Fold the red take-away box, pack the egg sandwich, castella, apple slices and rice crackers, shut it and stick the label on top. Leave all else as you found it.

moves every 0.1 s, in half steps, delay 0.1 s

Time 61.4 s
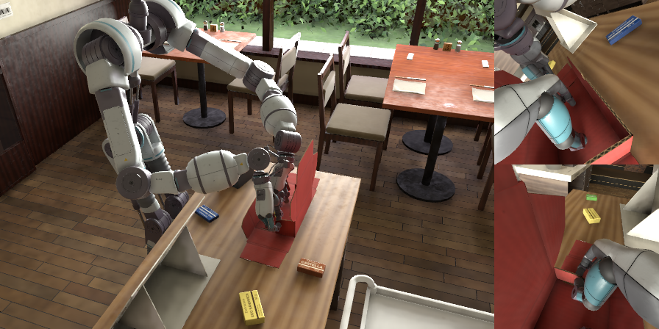C534 R525772556543590504466521408000t523549632i528569634m509556579e398736571 L529778593520597490544501590048t518489652i520395654m508446591e509699726

hold
R500524500 L503516505
L504484507t504497500i502504500
R501524502 L505442504t505484498i503517499m500500499
R501522502 L508402505t504470495i504529497m500500496e526446519
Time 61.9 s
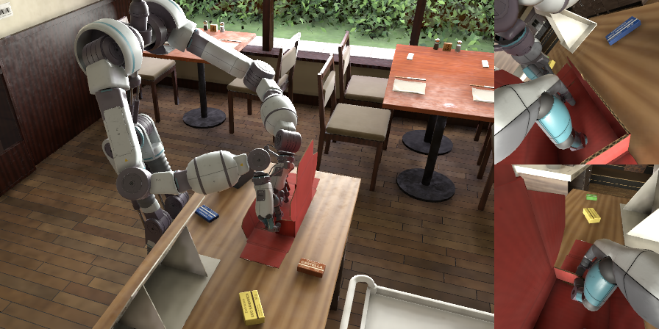C534 R524773556543590504466521408000t524548631i528568632m509556579e398736571 L529778594519598491544500590049t519489653i521394655m508446591e509699727

L511394521t504465492i504533494e527440532
L519412545t499515501i498486498m500500504e524450549
L531436565499500506500t498523498i497478494e514470567
L544456578495498508500t500518491i499483489e507484578
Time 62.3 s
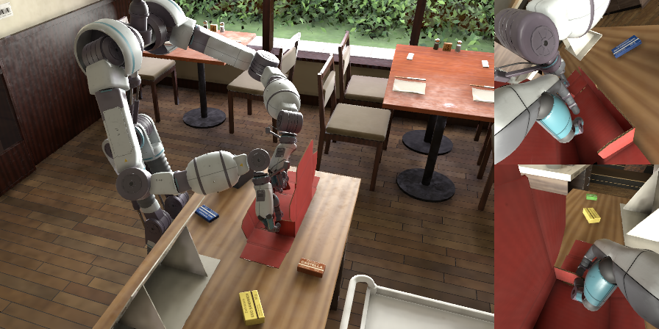C534 R524773556543590504466521408000t524548631i528568633m509556579e398736571 L531757598520598491544500590007t524461648i524421651m508446589e515688734

L555484588491498513500t502499483i502502485e495504586
R502524503501500502500 L562506591488496515500t501498490i501502492e487520586
R502524503495500503500 L565518594488494515500t501496494i501503495e480526581
R502524503492500505500 L551516570491496513500t500491496i500505501m500500498e484520557
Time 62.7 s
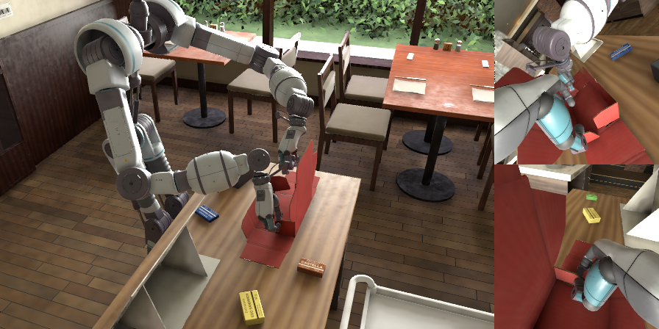C534 R524773556543590504466520408000t524548631i528569633m509556579e398736571 L541750615514598485542508590030t524477635i524407637m508446593e515687751

L526510534t500498498i500502498m500500499
Lt500499501i500503499m500500499
Lt500502501i500500499m500500501
R501522502504498502500 Lt500502500i500499500
